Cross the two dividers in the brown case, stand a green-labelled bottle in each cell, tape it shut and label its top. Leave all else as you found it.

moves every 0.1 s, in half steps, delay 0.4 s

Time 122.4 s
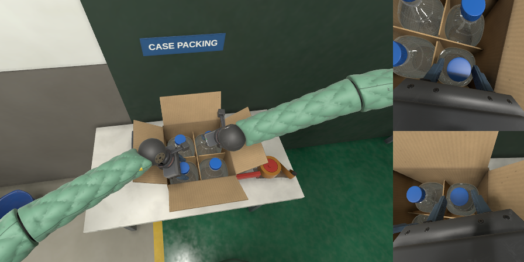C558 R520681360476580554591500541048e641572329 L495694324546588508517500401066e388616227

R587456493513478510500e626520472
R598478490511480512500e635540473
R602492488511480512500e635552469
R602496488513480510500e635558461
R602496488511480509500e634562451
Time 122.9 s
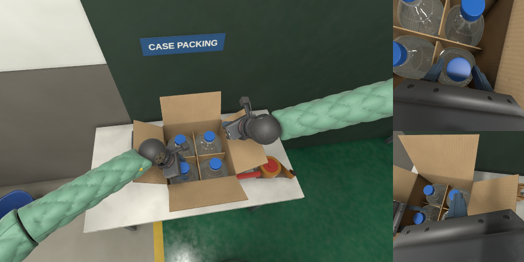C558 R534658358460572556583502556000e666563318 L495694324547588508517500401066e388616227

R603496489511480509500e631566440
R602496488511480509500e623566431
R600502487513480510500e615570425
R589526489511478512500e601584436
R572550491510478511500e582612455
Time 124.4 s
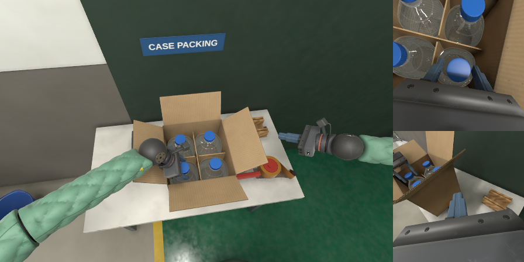C558 R588669352424547546552500586000e744612283 L495693324546588508517500401066e388616227

R405514516496474488500e403452600 L470402495503492495460
R403510515495474490500e397450594 L466392498505482492460
R413498512496478491500e409466578 L462394497507474488463
R433468505499486494500e438490554 L444412498508468486500
R451446495499496497500e461492532 L425442500508468486500
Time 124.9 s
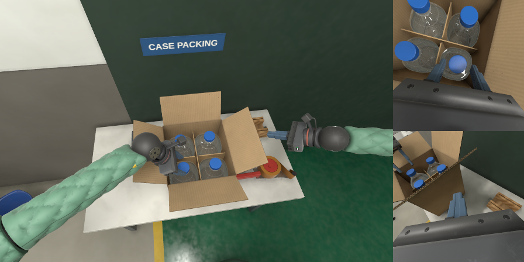C558 R575672355422552535541500591000e735608294 L491680324547588509519500402048e387613222

R446438492499500497500 L408470500510468485500
R430442494499500494500 L397488499510468485500
R413456496497500493500e409452547 L387496500508468486500
R405472493497500493500e398454550 L386498502508468486500
R405496493498500492500e392468553 L393512502510466485500
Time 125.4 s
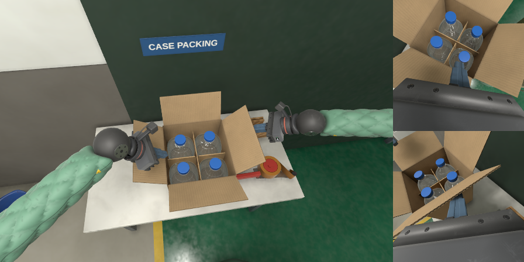C558 R555666357422558523528500596000e716600310 L475658324551581529544504410000e382614202

R413518493498500492500e390482552 L410528501510466485500
R425542496498500492500e395494548 L445552501509470489500
R437560496499502490500e400506546 L481572504508474491500
R455572500497502489500e413516542 L522566507504484493500
R472578504496500488500e426522536 L550544507502494497500
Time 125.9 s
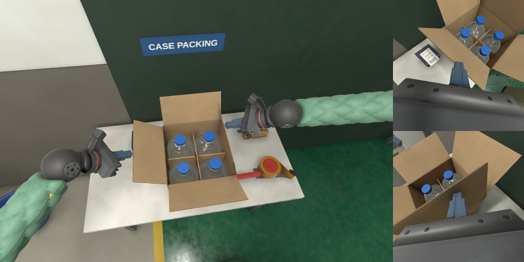C558 R531659356427565521527500596000e693588321 L445660325550570551570502429000e379627178

R490568505497500489500e448524527 L559504508
R500556504498500492500e461522521 L561470505
R504528500 L564440500499502502500
R506508499 L572430498
R506500499501502498500 L584434498498504503500e503462556
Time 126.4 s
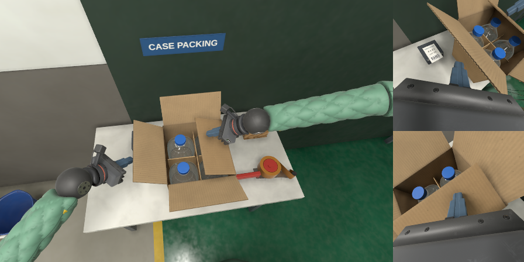C558 R516677356433572519527500596000e671588331 L446675326546564562580500441000e379632173

R506500499 L591450498495506504500e505454564
L602466500496508502500e508450574
L602488502496508502500
L605508502495508504500
L599526500495508504500
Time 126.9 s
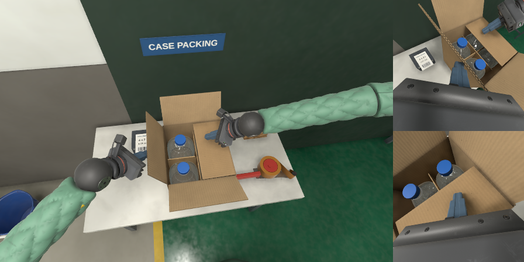C558 R516682356436574519528500596000e667590333 L465661327546566560579500439000e379626182

L591546498495510504500
L579560497495510504500e518482582
L560566495495508504500
L545564492495508504500
L535558493496506502500
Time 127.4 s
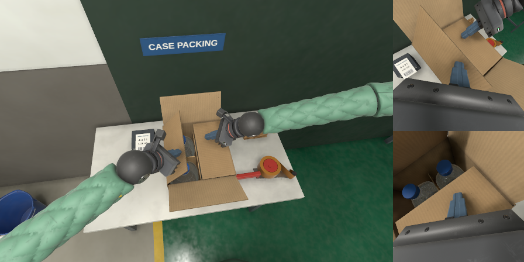C558 R516682356436574519528500596000e667590333 L492663328547570553575500434000e382614202

L531548496497506501500
L533528500499504502500e517500548
L538510503e519492549
L528502501e514494535
L512500500
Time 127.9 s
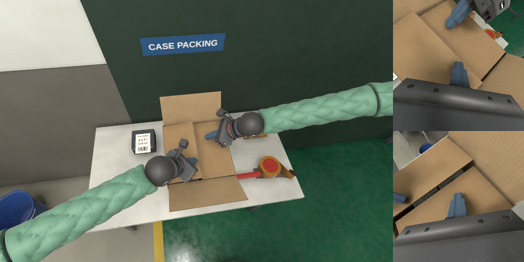C558 R516682356436574519528500596000e667590333 L505679328548574547570500428000e386613219

hold
hold
R509472496
R515442495
R514414500499500497500e513466482
R508398505498500496500e507464481
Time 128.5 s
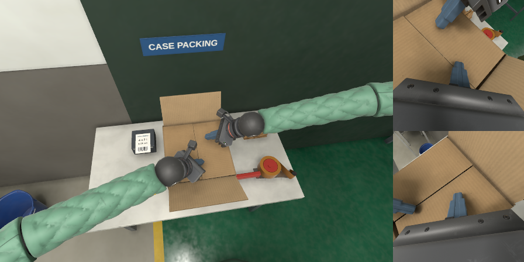C558 R516682356436574519528500596000e667590333 L511682328548574546569500428000e389612226

R504386509499498494500e506468483
R502390513498498492500e502478489
R501392522497500493500e497484493
R502404532497500493500
R500442561500500493500
